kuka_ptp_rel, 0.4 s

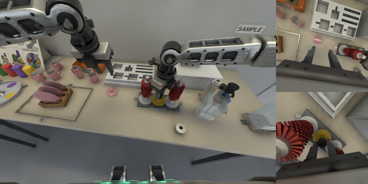R joints 93 34 -104 106 -91 78 27, 414 -111 64, 0 0 -100, 71 -71 0, 29. L joints 99 43 -88 116 -96 85 64, 444 127 186, 30 -8 -95, -16 -99 3, 44. Torso joints 418. Base. Head -1 50. Camera 117 -1 437, 64 -1 -76, -2 -100 0

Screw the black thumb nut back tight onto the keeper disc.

R: PTP_REL {A1 0.00, A2 -0.03, A3 0.00, A4 -0.03, A5 0.00, A6 0.01, A7 0.42}
R: GRIP(39.4)
